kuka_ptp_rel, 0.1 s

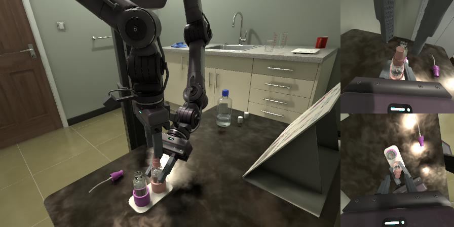R joints 78 15 -121 71 -54 0 -123, 492 -98 147, 0 0 -100, -100 -4 0, 40. L joints 18 1 -46 40 -19 12 2, 495 -104 60, 47 -75 -46, -84 -54 0, 33. Torso joints 931. Base. Camera 901 -215 436, -84 34 -42, 40 91 -6

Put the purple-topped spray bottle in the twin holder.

L: GRIP(24.2)
